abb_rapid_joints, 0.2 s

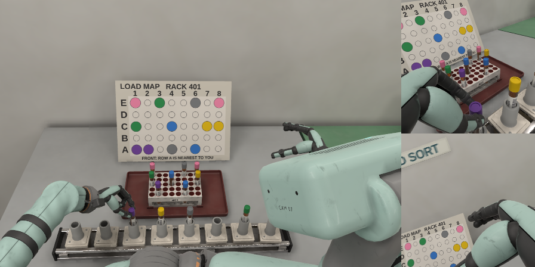R joints 49 15 -29 136 45 -105 136, 412 46 392, 30 88 -37, 95 -26 16, 81, tips 13 -10 103, 18 89 104, 3 90 105. L joints -33 69 26 115 124 -56 19, 319 401 157, -1 -62 -79, -100 1 0, 5, tips 13 -27 105, 13 -51 105, 6 -36 62. Torso joints 326. Camera -219 154 883, 78 10 -62, 17 -98 5
T_ROB_R: MoveAbsJ [49.2,15.0,-29.5,136.3,45.1,-104.9,135.5], vmax, fine, tool0;
T_ROB_R: g_MoveTo 80.6;
T_ROB_R: Set_thumb [12.6,-10.3,103.3];
T_ROB_R: Set_index [17.8,89.0,104.3];
T_ROB_R: Set_middle [3.4,89.6,105.3];
T_ROB_L: MoveAbsJ [-32.8,69.0,25.5,115.3,123.8,-56.2,18.6], vmax, fine, tool0;
T_ROB_L: g_MoveTo 4.6;
T_ROB_L: Set_thumb [12.9,-26.6,104.5];
T_ROB_L: Set_index [13.4,-51.2,105.2];
T_ROB_L: Set_middle [5.7,-36.4,61.6];
Set_torso [326.4];

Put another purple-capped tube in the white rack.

T_ROB_L: MoveAbsJ [-33.7,69.9,27.5,115.9,124.9,-56.8,19.7], vmax, fine, tool0;
T_ROB_L: g_MoveTo 0.0;
T_ROB_L: Set_thumb [13.9,-35.6,102.5];
T_ROB_L: Set_index [13.9,-45.0,103.6];
T_ROB_L: Set_middle [5.7,-36.4,59.1];
